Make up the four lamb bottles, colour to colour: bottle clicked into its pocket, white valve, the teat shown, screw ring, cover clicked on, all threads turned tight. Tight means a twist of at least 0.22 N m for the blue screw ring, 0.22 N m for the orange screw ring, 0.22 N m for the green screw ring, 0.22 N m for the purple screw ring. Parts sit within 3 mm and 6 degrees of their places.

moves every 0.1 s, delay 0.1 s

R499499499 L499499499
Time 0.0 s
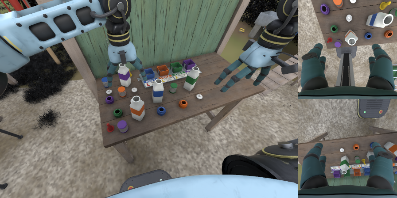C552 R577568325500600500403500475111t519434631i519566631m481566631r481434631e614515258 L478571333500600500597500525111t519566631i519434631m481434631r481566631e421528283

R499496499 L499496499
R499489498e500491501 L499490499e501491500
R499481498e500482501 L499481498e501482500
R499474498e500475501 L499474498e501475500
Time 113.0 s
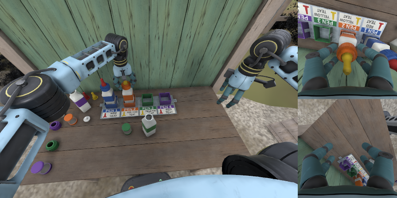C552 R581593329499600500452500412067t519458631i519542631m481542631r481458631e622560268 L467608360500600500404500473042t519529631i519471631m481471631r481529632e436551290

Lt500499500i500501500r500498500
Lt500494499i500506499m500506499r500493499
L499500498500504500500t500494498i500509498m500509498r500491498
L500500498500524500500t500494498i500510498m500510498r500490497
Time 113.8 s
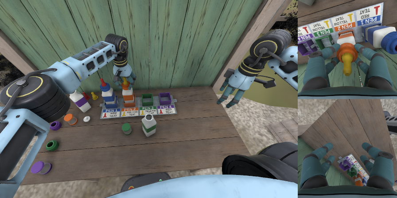C552 R581593329499600500452500412067t519458631i519542631m481542631r481458631e622560268 L467608360500600500403500525031t519523631i519476631m481475631r481524631e436551290

L499500497500573500500t500492498i500512496m500513496r500487496
L499500497500573500500m500512497
L499500497500573500500i500511497
L499499497500573500500
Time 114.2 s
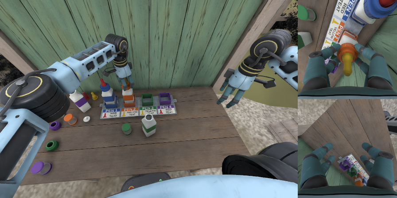C552 R581593328499600500452500412067t519458631i519542631m481542631r481458631e622560268 L467608360500600500455500589030t519523631i519477631m481476630r481524631e435551290

L499499497500573500500
L499499497500573500500
L499499497500573500500
L499499497500573500500
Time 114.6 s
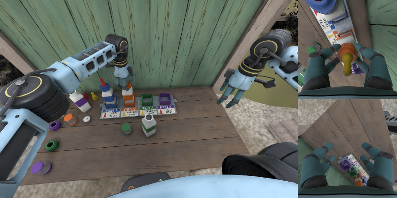C552 R581593328499600500452500412067t519458631i519542631m481542631r481458631e622560267 L467608360500600500537500593030t519523631i519477631m481476630r481524631e435551290

L499499497500573500500
L499500497500573500500
L499500497500573500500
L499499497500573500500
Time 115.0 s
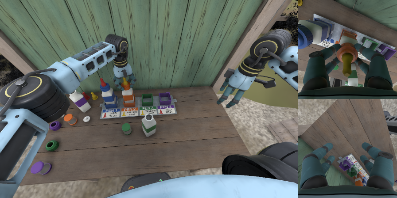C552 R581593328499600500452500412067t519458631i519542631m481542631r481458631e622560267 L467609360500600500594500534030t519523631i519477631m481476631r481524631e435551290

L499499497500573500500
L499499497500573500500
L499499497500573500500
L499499497499573500500
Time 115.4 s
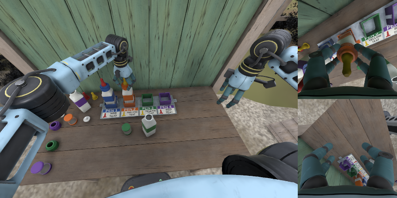C552 R581593328499600500452500412067t519458631i519542631m481542631r481458631e622560267 L467609360500600500587500451030t519523631i519477631m481476631r481523631e435551290

L498499497499569500500
L498499497500549500500
L498499497500527500500
hold
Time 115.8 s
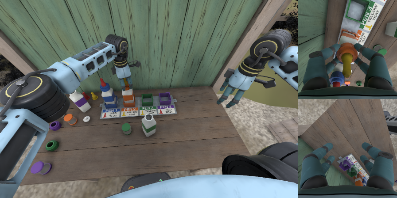C552 R581593328499600500452500412067t519458631i519542631m481542631r481458631e622560268 L467609360500600500533500405030t519522631i519476631m481475631r481523631e435551290

hold
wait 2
Lt499497499i500506498m500506498r500494498
L499498498t500501500i500501500m500500499r500501500
Lt500502500i500498500m500498500r500502500
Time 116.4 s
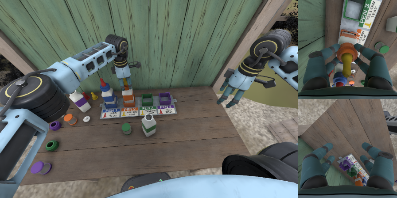C552 R581593328499600500452500412067t519458631i519542631m481542631r481458631e622560268 L467609360500600500530500405031t519523631i519476631m481475631r481523631e435551290

L499498498500496500500t500504500i500496500m500496500r500504500
L498498498500476500500t500507500i500494500m500494500r500506500
L499499498500453500500t499507500i500494500m500494500r500506500
L499499498500437500500t499504500i500496500m500498500r500504500
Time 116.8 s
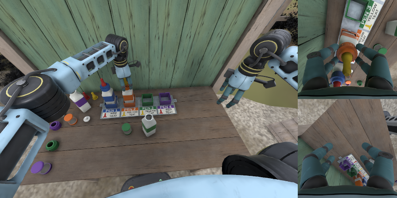C552 R581593329499600500452500412067t519458631i519542631m481542631r481458631e622560268 L467608360500600500543500410041t519529631i519471631m481470631r481528631e436551290

L500500498500430500500i500499500
L499500498501428500500
L499499498501427500500
L499499498501427500500
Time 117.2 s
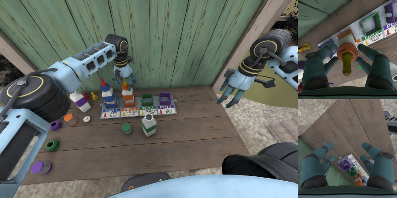C552 R581593329499600500452500412067t519458631i519542631m481542631r481458631e622560268 L467609360500600500598500479046t518531631i519469631m481469631r481531631e435551290

L499499498500427500500
L499499498500427500500
L499499498500427500500
L499499498500427500500
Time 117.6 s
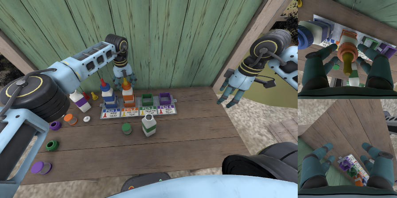C552 R581593329499600500452500412067t519458631i519542631m481542631r481458631e622560268 L467608360500600500586500551046t518531631i519469631m481469631r481531631e436551290

L499500498500427500500
L499500498500427500500
L500500498500428500500
L500499498500428500500
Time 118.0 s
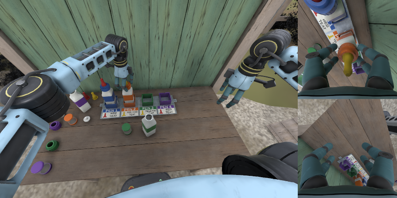C552 R581593329499600500452500412067t519458631i519542631m481542631r481458631e622560268 L467609360500600500519500598046t518531631i519469631m481469631r481531631e435551290

L499499498500427500500
L499499498500427500500
L499499498500427500500
L499499498500427500500
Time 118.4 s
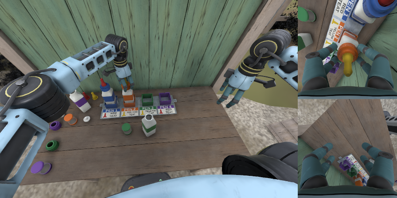C552 R581593329499600500452500412067t519458631i519542631m481542631r481458631e622560268 L467609360500600500439500579046t518531631i519469631m481469631r481531631e435551290

L499499498500427500500
L499499498500427500500
L499500498500431500500
L499500498500451500500
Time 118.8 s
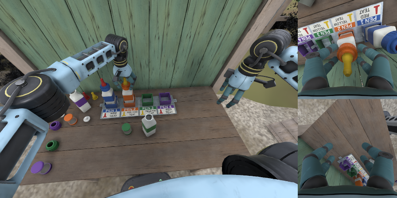C552 R581593329499600500452500412067t519458631i519542631m481542631r481458631e622560268 L467608360500600500400500507046t518531631i519469631m481469631r481531631e435551290

L499500498500473500500
hold
hold
hold
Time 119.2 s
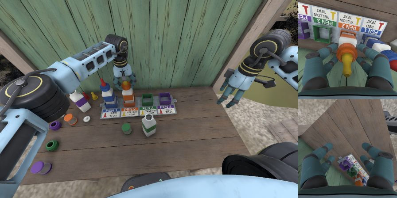C552 R581593329499600500452500412067t519458631i519542631m481542631r481458631e622560268 L467609360500600500404500473046t518531631i519469631m481469631r481531631e435551290

hold
Lt500489500i500511500m500511500r500490500
L499500498t500497500i500505500m500505500r500495500
Lt500497500i500503500
Lt500496500i500505500m500499500r500499500
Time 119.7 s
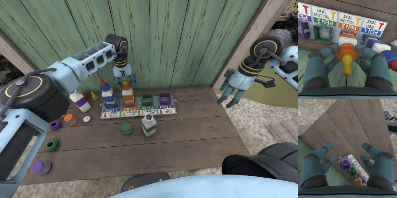C552 R581593329499600500452500412067t519458631i519542631m481542631r481458631e622560268 L467609360500600500404500473034t518525631i519475631m481473631r481526631e435551290

Lt500494499i500508498m500508498r500492498
L499500498500504500500t500491498i500515496m500516496r500485496
L499500498500524500500
L499500498500546500500
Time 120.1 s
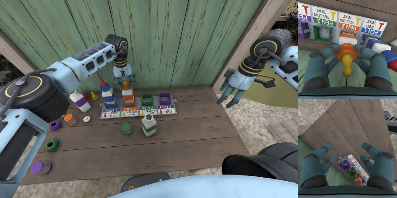C552 R581593329499600500452500412067t519458631i519542631m481542631r481458631e622560268 L467609360500600500403500474030t519523631i519477631m481474631r481524630e435551290

L499499498500563500500
L499500498500570500500t500492498i500514496m500515496r500485496
L499500498500572500500t500491497i500516494m500517495r500483495
L499500498500573500500t500489496i500518493m500519494r500481494
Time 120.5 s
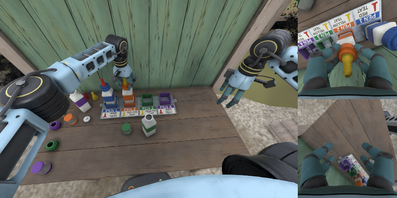C552 R581593329499600500452500412067t519458631i519542631m481542631r481458631e622560268 L467609360500600500406500535029t519523631i519477631m481475631r481524630e435551290

L499499498500573500500i500518494
L500499498500573500500i500517494
L500499498500573500500
L500499498500573500500
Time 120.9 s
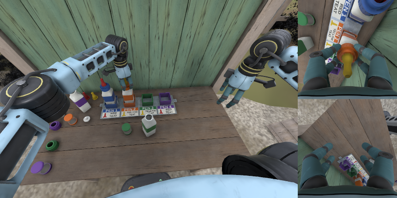C552 R581593329499600500452500412067t519458631i519542631m481542631r481458631e622560268 L467609360500600500464500593027t519522630i519478630m481475630r481524630e435551290

L500499497500573500500
L500499497500573500500
L500499497500573500500
L500499497500573500500
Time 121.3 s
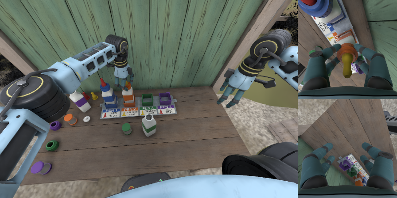C552 R581593328499600500452500412067t519458631i519542631m481542631r481458631e622560267 L467609360500600500546500589028t519522630i519478630m481475630r481524630e436551290

L499499497500573500500
L499499497500573500500
L499499496500573500500
L499499496500573500500
